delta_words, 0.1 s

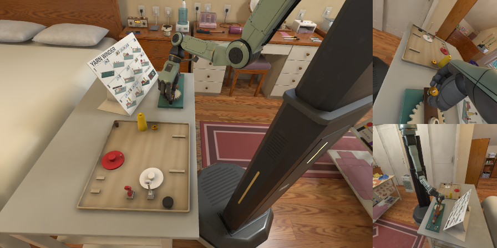R -56 552 773, 0 100 0, -49 0 -87, 24, tips 19 34 149, 31 77 150, 8 75 150, -13 49 80. Base. Camera 630, 4 70 71, 100 -5 0

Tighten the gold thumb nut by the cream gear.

R left 1 down 1 near 2 cw 24 close 19t502523493i499489497m500492496r500500496 B500500500
